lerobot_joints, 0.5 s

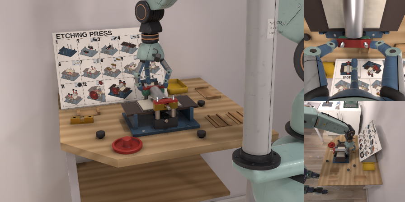R joints -24 41 82 -2 52 -33, 526 236 107, 0 0 -100, 53 85 0, 69, tips 0 -51 147, 40 26 146, -25 15 144. Torso joints 308. Base. Camera -558 561 482, 89 -27 -36, -30 -95 -2
{"j1.pos": -23.8, "j2.pos": 40.6, "j3.pos": 82.5, "j4.pos": -2.4, "j5.pos": 52.1, "j6.pos": -33.0, "grip.pos": 49, "thumb_x.pos": 0.0, "thumb_y.pos": -51.0, "thumb_z.pos": 146.5, "index_x.pos": 40.0, "index_y.pos": 25.7, "index_z.pos": 146.2, "middle_x.pos": -25.2, "middle_y.pos": 14.8, "middle_z.pos": 143.7, "t1.pos": 307.5, "forward.pos": 0.0, "left.pos": 0.0, "turn_left.pos": 0.0}

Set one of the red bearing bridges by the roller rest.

{"j1.pos": -23.8, "j2.pos": 39.6, "j3.pos": 82.6, "j4.pos": -2.3, "j5.pos": 52.9, "j6.pos": -32.8, "grip.pos": 36, "thumb_x.pos": 0.0, "thumb_y.pos": -36.1, "thumb_z.pos": 144.7, "index_x.pos": 21.9, "index_y.pos": 10.9, "index_z.pos": 142.2, "middle_x.pos": -21.4, "middle_y.pos": 12.9, "middle_z.pos": 143.0, "t1.pos": 307.6, "forward.pos": -0.1, "left.pos": -0.1, "turn_left.pos": 0.0}
